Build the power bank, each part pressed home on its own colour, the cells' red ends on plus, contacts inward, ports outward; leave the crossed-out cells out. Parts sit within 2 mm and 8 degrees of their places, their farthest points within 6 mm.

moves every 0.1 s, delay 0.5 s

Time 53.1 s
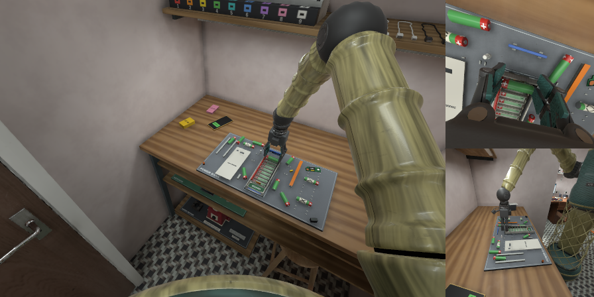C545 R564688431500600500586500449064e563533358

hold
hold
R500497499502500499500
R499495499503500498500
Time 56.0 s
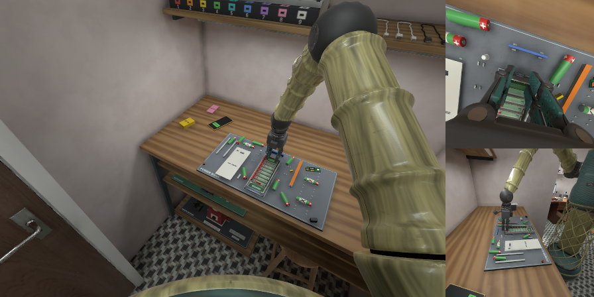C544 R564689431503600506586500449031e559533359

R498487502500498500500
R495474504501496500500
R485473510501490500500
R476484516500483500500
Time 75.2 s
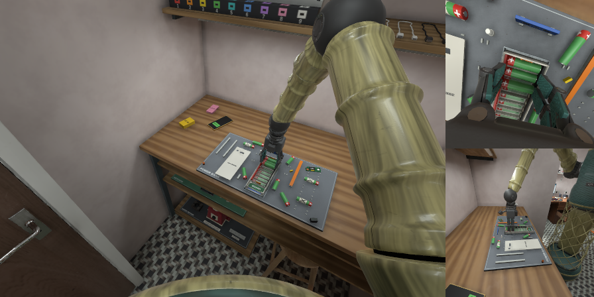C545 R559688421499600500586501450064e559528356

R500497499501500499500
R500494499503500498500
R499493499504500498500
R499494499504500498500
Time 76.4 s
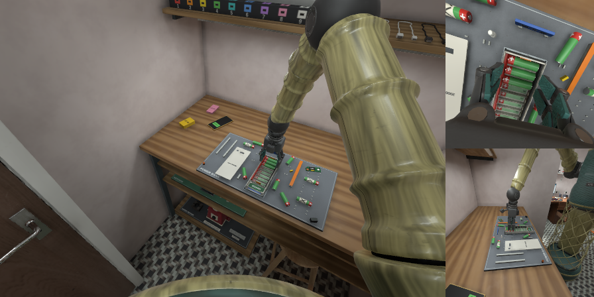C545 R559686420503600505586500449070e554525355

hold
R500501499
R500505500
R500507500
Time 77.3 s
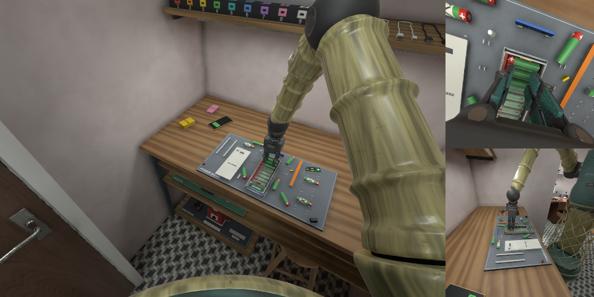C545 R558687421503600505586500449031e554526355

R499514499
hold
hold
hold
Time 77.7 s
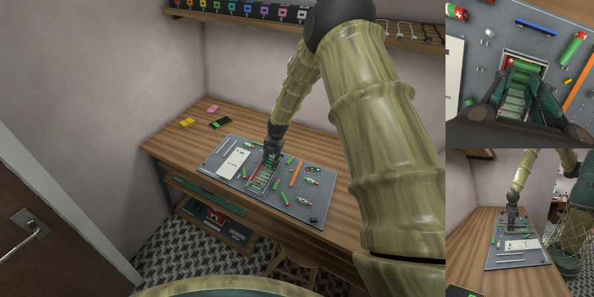C545 R559689421503600506586500449031e555528356

R500508499
R500501499501499499500
R501488499501497499500
R504476500500494500500
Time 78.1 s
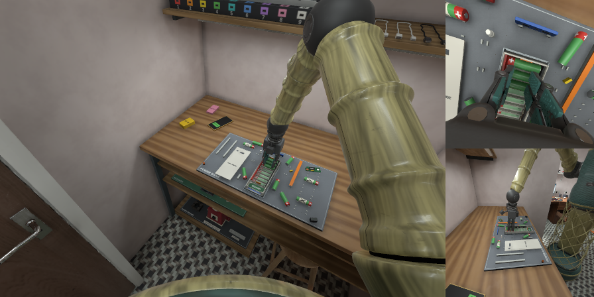C544 R559689422503600505586500449032e555528357

R511474501500486501500
R518484502499478500500
R522495505499473500500
R522502505498472501540
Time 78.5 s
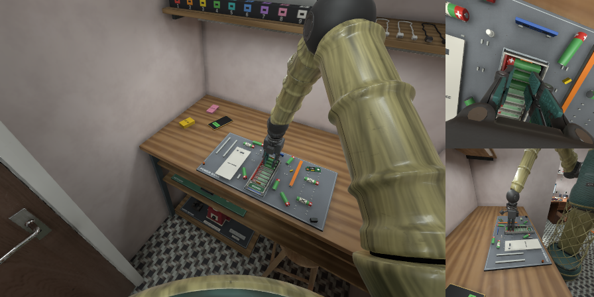C545 R558688420503600505587500451031e554527355

R521503504498472500540
R521502503499472500540
R521501503499473500540
R522502504499473500540
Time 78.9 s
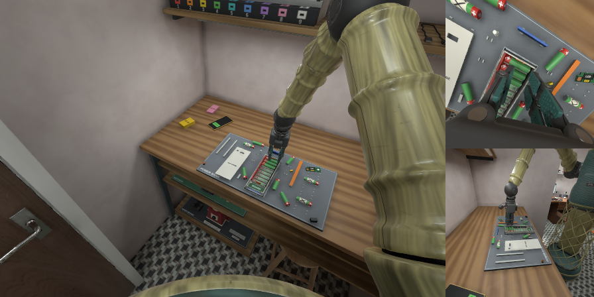C545 R564679422501600505597500474031e563521353

R521503504499472500540
R522504504499472499526e534514496
R521505504499473499500e531515496
R520507504499475499500
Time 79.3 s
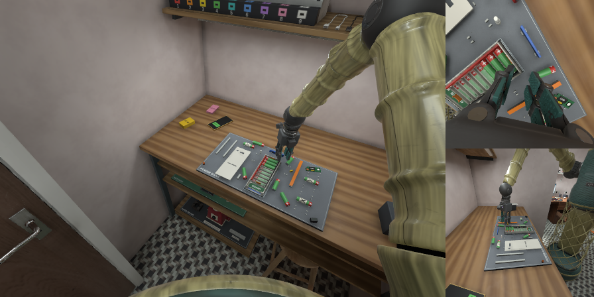C545 R574681424499600503598500517031e580524352

R513511502499482499500
R507514501500490500500
R502510500500496500500
R500505500
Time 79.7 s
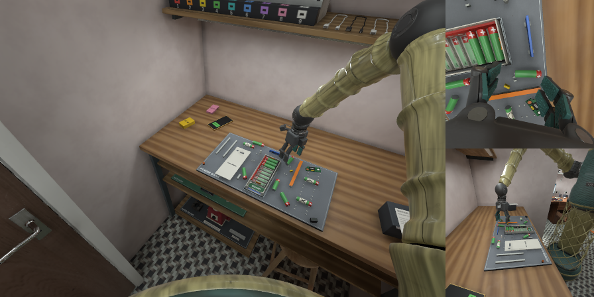C545 R584682426499600501582500557078e595529351

hold
hold
hold
hold
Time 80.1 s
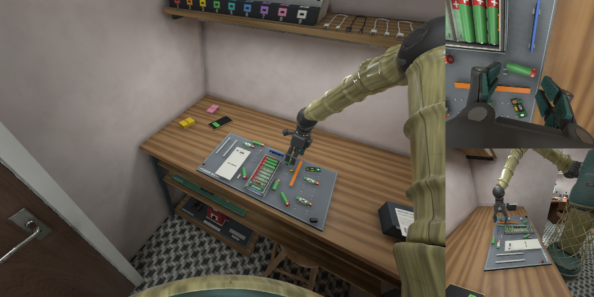C545 R589687427499600500567501575078e603536350

hold
R499503499
R499506499
R499508500
R499508500501500500500
R499506500
hold
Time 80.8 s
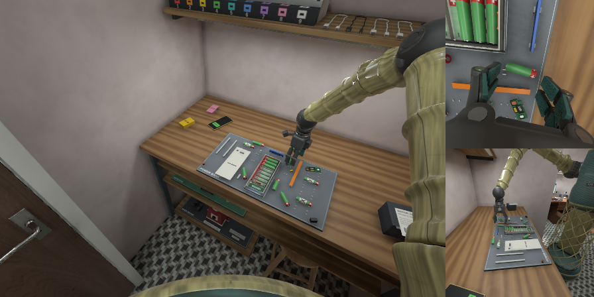C545 R589688427499600500566501575078e603537351

hold
R499500499500501500475
hold
hold
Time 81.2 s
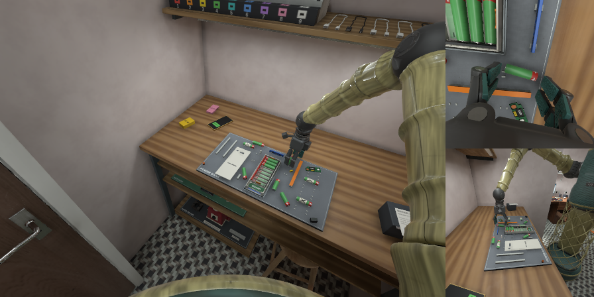C545 R589691427499600500566500575078e602539352

R500500500
hold
hold
hold
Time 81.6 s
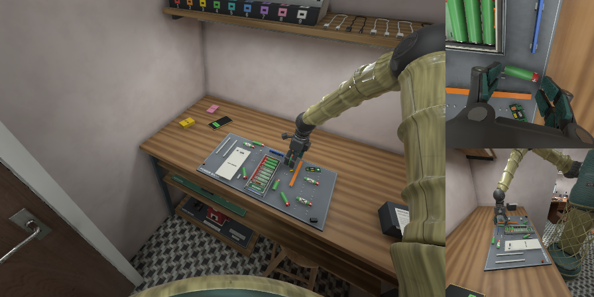C545 R589692427499600500567500574074e602540352

hold
R500494500
R499487500500499500500
R498476499500497500500
R496469498500495500500
R490473496500486500500
R484482495500477500500
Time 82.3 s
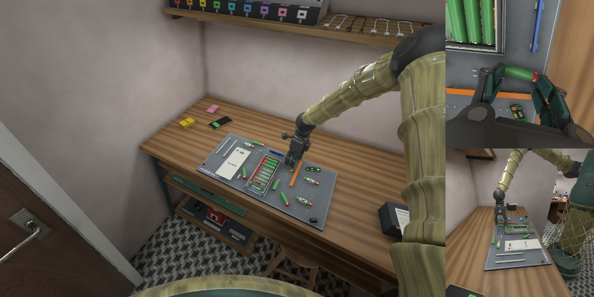C545 R589692427499600500567500574064e602540352

R482491495499474499500
R482497495499473499500
R481499494500472500500
R482499494500472501500e509504498
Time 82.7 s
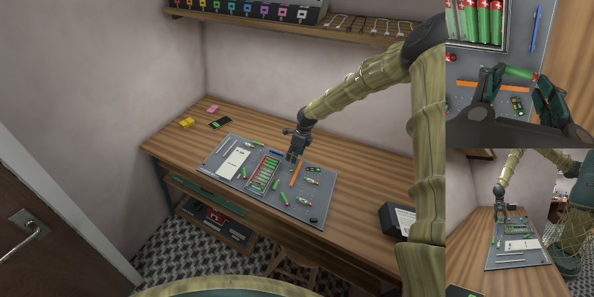C545 R588683427499600501564500577064e603533349

R482499494500472501500e509505498
R482500494500473500500e506504499
R481500494500473500500
R481499495500473500500
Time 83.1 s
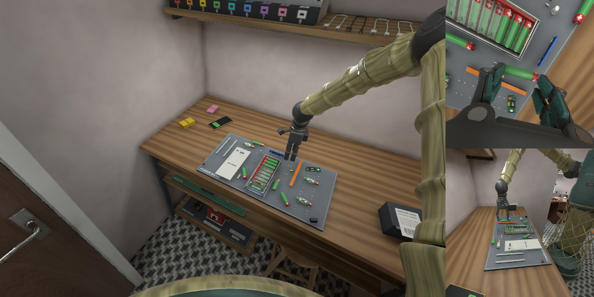C545 R581678424500600500530500595064e604530347

R481499494500472500500
R481500494500472501500
R481500494500473501500
R482501494500473500500
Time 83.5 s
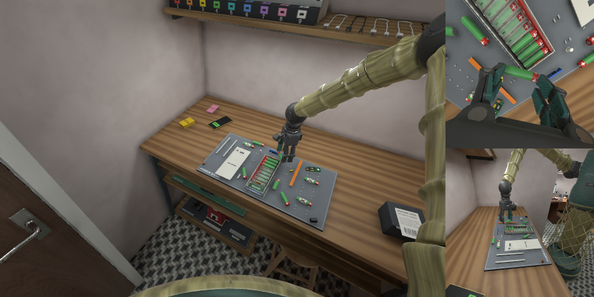C545 R573678422499600500487500599064e607531347

R482504494500473500500
R483508494500475500500
R488512496500483500500e500513505
R494514498500492500500
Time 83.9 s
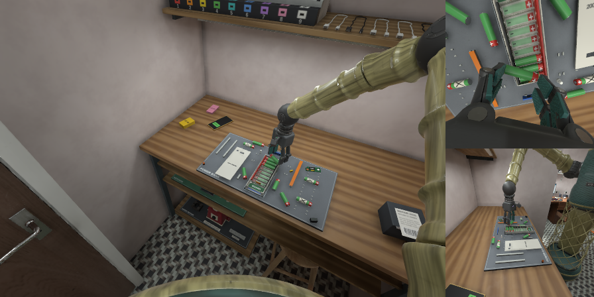C545 R565678419499600500447499585064e608533347

R499511500
R500505500
R499501499500500500500
hold
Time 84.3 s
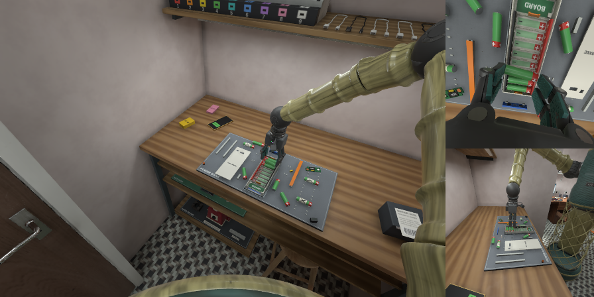C545 R557680417499600500418499557064e607536349

hold
R500500500
hold
hold
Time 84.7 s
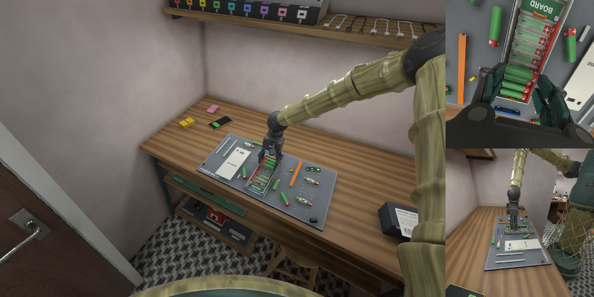C545 R556685416499600500414499551064e607539350

hold
R500504500
R500509500
R500509499
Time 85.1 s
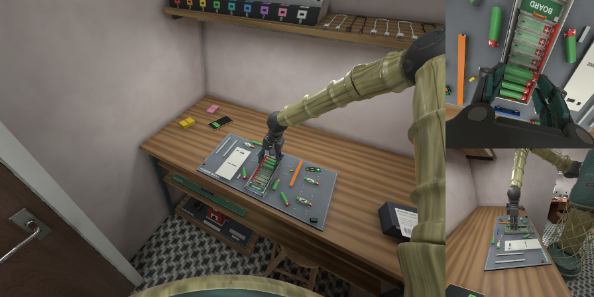C545 R556685416499600500414499550064e607539350

R500505500
R500502500
R500500499500500500510
R500499500500500500506
hold
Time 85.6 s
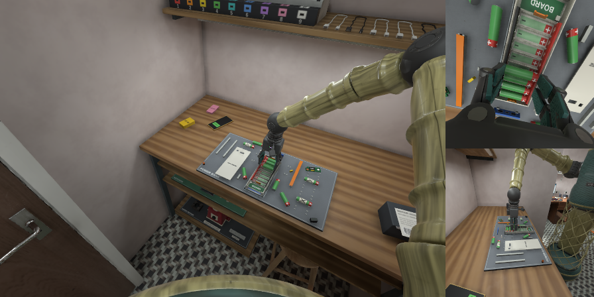C545 R556687416499600500414499550064e607541351

hold
R499499499
R499497499502500499500
R499495499504500498500
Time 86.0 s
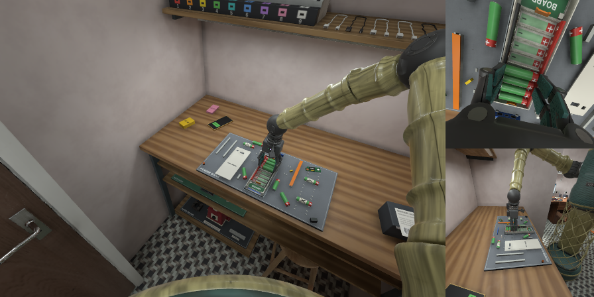C545 R556688416499600500414499550064e606542351

R499494499504500498500
R499494499503500497500
R499496500502500498500
hold
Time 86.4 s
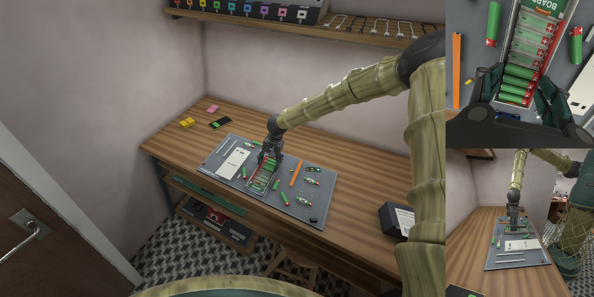C545 R556688416499600500414499550070e606542351

hold
R500500499500500500461
hold
hold
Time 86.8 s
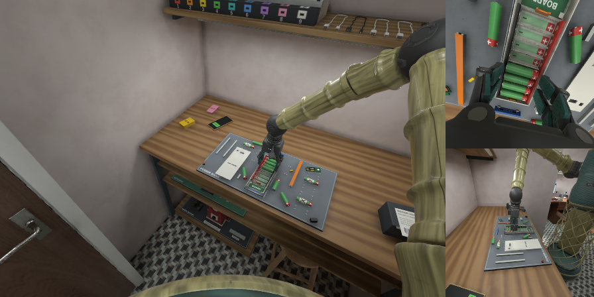C545 R556686416502600505414499551070e603537351

hold
R500500500
hold
hold
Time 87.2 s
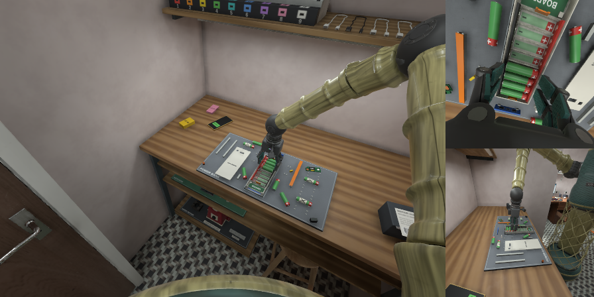C545 R556686416503600506414499550070e602536351

R499503500
R499506500
R500507500
R500507500
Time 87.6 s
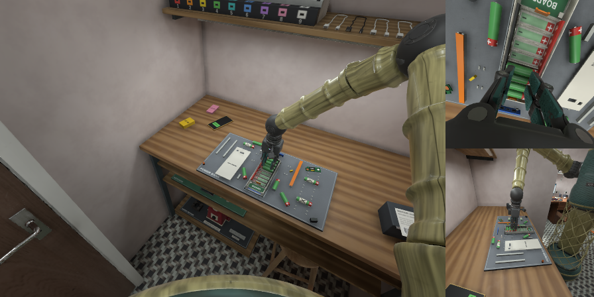C545 R556686416503600506414499550031e602536351

R500510500
R500511500
R500511500
R501513500
R501514500
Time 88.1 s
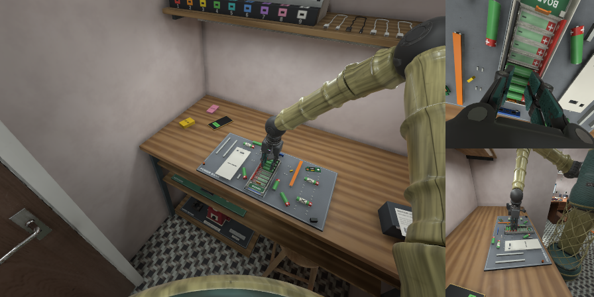C545 R556687416503600506414499550031e602537352

hold
hold
R501508500
R501501500
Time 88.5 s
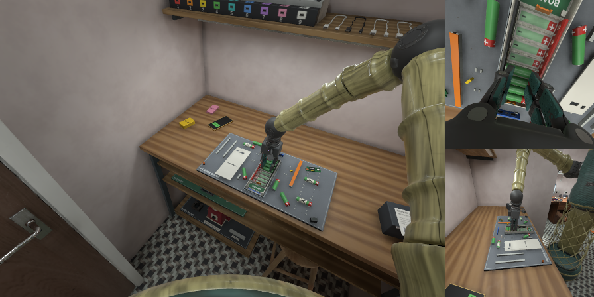C544 R555689416503600506414499550031e601538353

R501488498501501500500e504490495
R501475495501503500500e507481490
R502474485500507500500
R504483475499512500500
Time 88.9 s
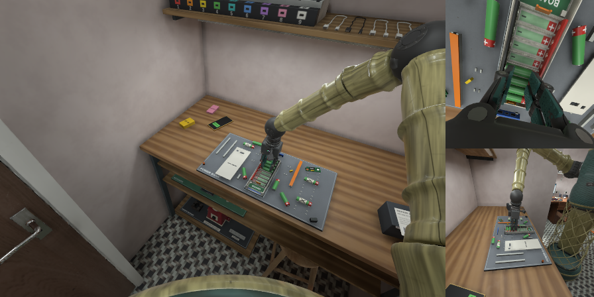C544 R556689417502600505414499550032e601539353

R505494470499515500500
R506500468499517501540
R506503466498517501540
R506503465498517501540e497486494
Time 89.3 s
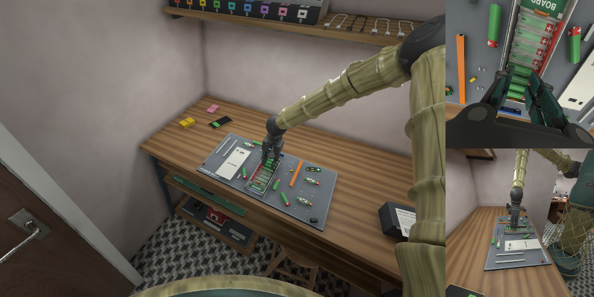C545 R556683415502600506415499552031e603534349

R505502466499517501521e496486494
R505502466499517501500e493486495
R505503467499517501500e490486496
R506504467499517501500e488487497
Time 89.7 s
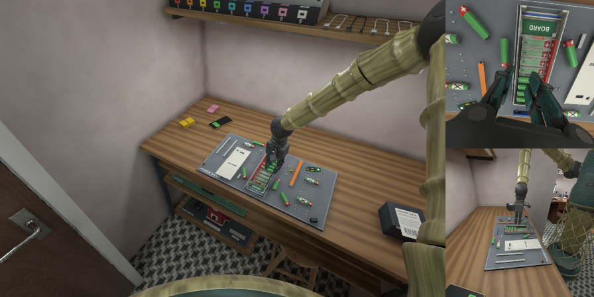C545 R558680402502600504428499570036e603524345

R505505468499516501500e485489499
R505508471499514501500e482493502
R503512481499509501500e483500506
R501513491499504501500e488506508
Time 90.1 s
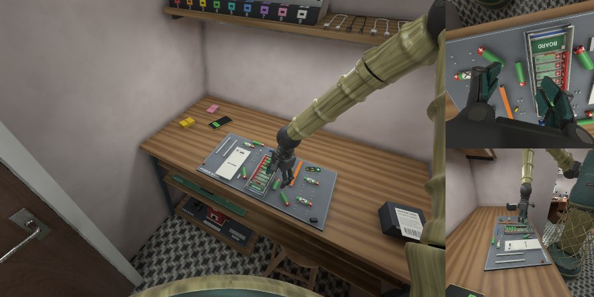C545 R561681387501600502449499586078e600517343

R500510497e494506506
R500505499
R500501500
hold
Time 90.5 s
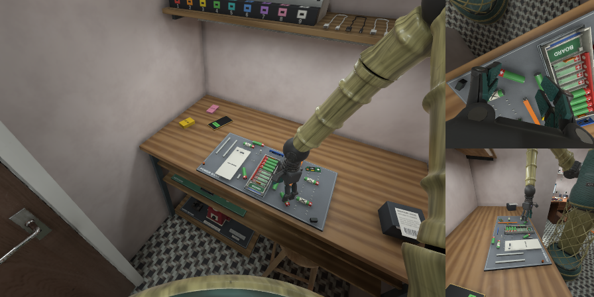C545 R564683374500600501471499596078e593512343

R499500500
hold
hold
hold
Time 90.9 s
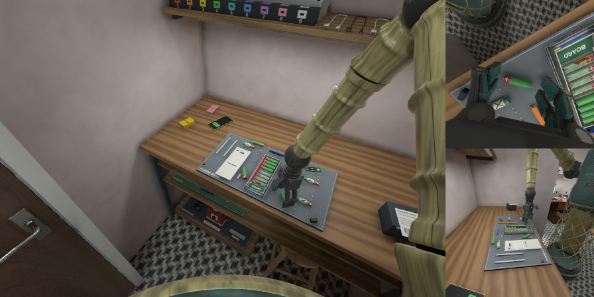C545 R564688371499600500475500597078e589514345

R500503500500501500500
R500507500
R499508500
R499508500
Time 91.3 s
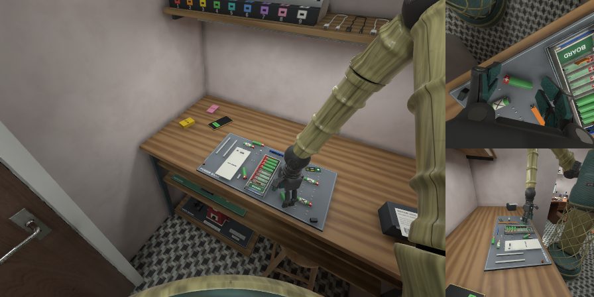C545 R564688371499600500475500597078e589514345

R500506500
hold
R500500500
R500500499500500499475
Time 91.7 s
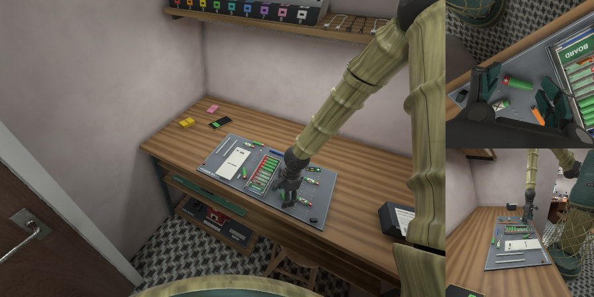C545 R564690371499600500476500597078e588516346

hold
R499500500
hold
hold
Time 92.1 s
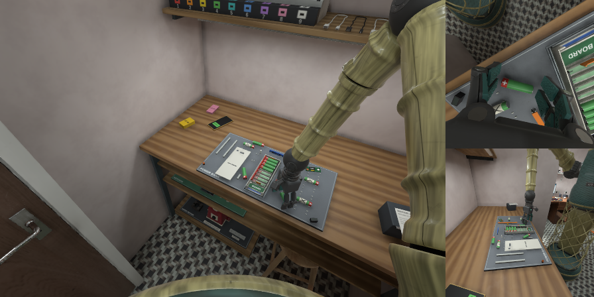C545 R564692371499600500476500597078e586518347

hold
hold
hold
R500494500
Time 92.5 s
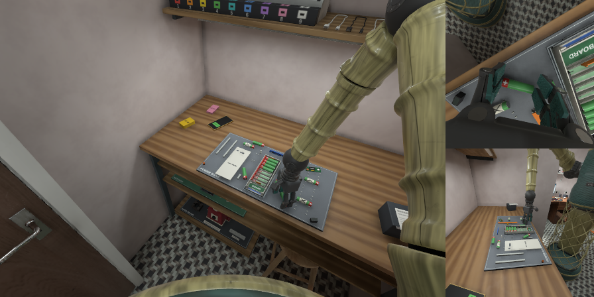C545 R564692371500600500476500597064e585517348

R499486500500501500500
R499475501500503500500
R499469503500507500500
R497474510500516500500
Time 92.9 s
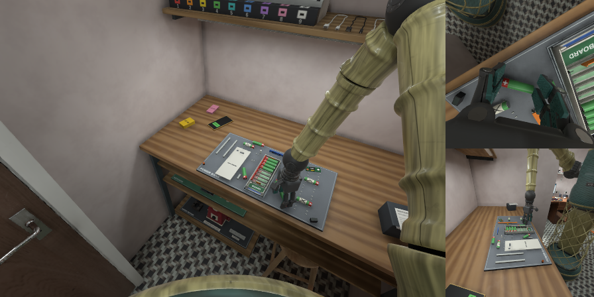C545 R564692371500600500476500597064e585517348

R496485515500524500500
R495493518500528500500
R495497518500529500500
R495499517500529500500
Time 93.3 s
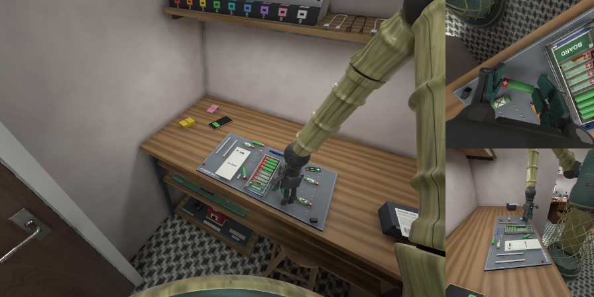C545 R564684372500600500479500598064e588513344

R495499517501528500500
R495500517501528500500e486502505
R495500517500529500500
R495500517500529500500
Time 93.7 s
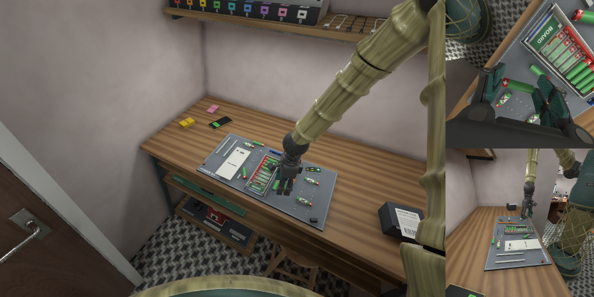C545 R562678378500600500516500599064e589508341

R495499517500528500500
R495499517500528500500
R495499518501529500500
R495500517501529499500
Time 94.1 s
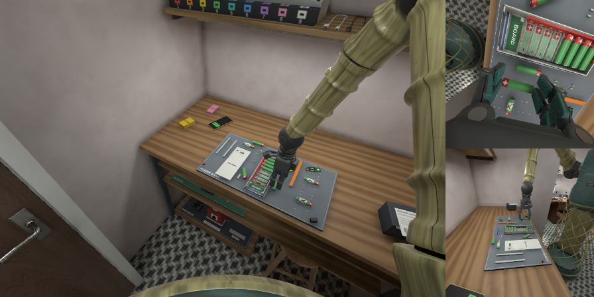C545 R560678386500600500557500582064e583509343

R496500517500529500500
R495500517500529500500
R495499517500528500500
R495499517500529500500
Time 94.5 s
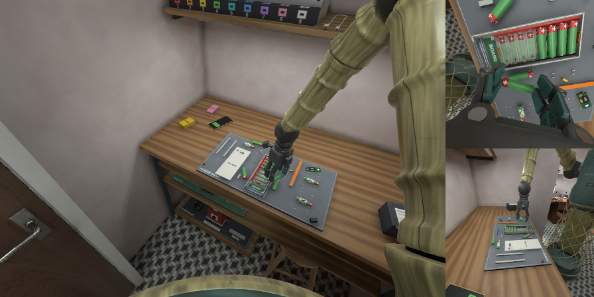C545 R558678394500600500587501549064e576510345

R495500517501529500500
R495504517501528500500
R496507516500526500500
R497512511500518500500
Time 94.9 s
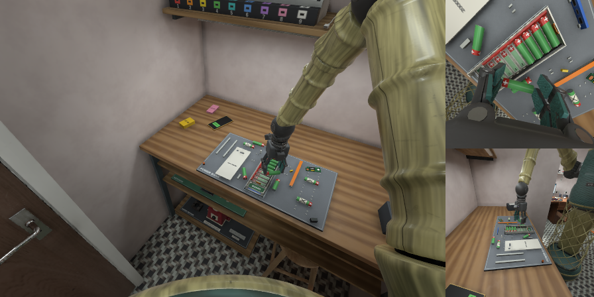C545 R556678401500600500600500506064e568512348

R498515505500510500500
R499511502
R500506500501501500500
hold
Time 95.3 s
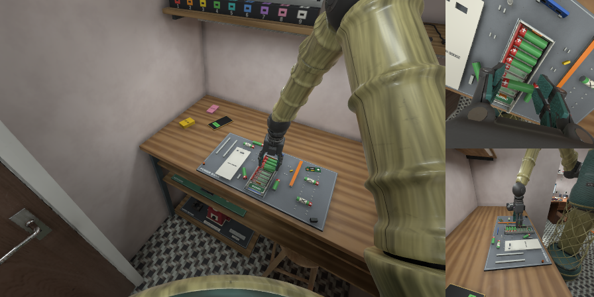C545 R554679409500600500593500462064e559515350

R500499500500500500500
R500499500
hold
hold
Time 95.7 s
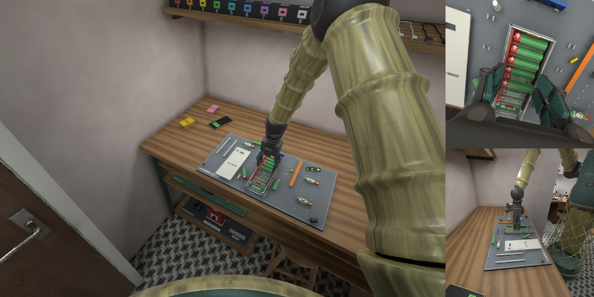C545 R553685411500600500586500450064e555521353

hold
R499499499
R498500498
R499505499
R500509499
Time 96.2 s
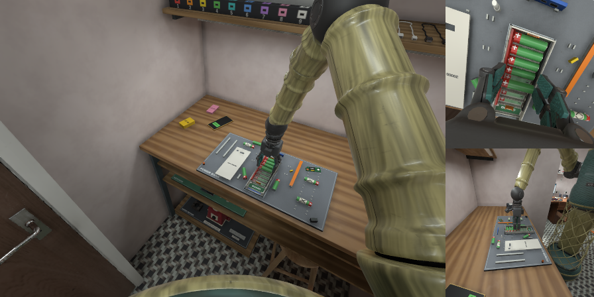C545 R553685411500600500586500449064e555521353

R500509500
R500505500
R499502500
R499500500500500500510
R500500500500500500506
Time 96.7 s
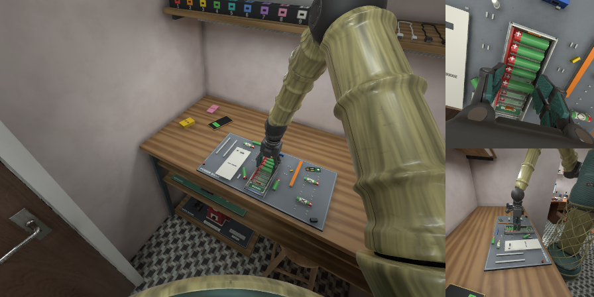C545 R553686411500600500586500449064e555522353

hold
hold
R499499499
R499497499501500499500
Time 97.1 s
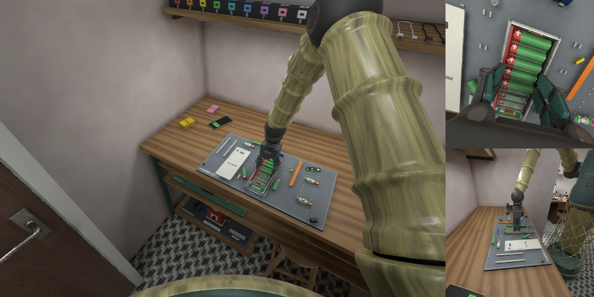C545 R553689411500600500586500449064e555524354

R499495499503500498500
R499494499504500498500
R500494499504500498500
R500496500
hold
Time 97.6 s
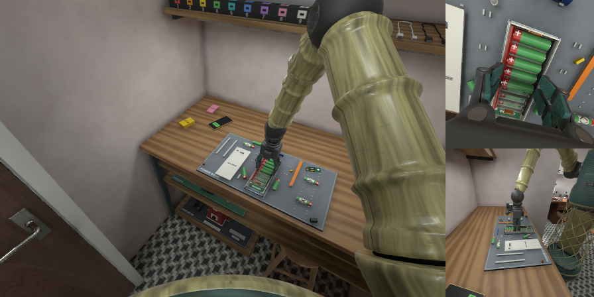C545 R553689411500600500586500449070e555524354

hold
R500500500500500499461
hold
R499499499500500500500
